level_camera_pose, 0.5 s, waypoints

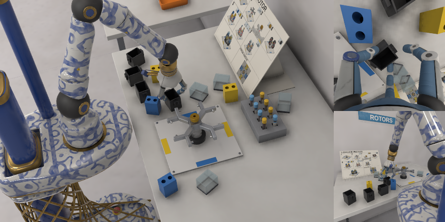R -141 1392 1401, -6 97 25, 62 -16 76, 56, tips 0 -35 147, 37 21 147, -25 17 147. Base. Camera 2358, -8 73 68, 99 11 0
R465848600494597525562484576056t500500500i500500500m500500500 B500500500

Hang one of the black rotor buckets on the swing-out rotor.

R465843600494597525562484576041t500507498i500501500m507488496
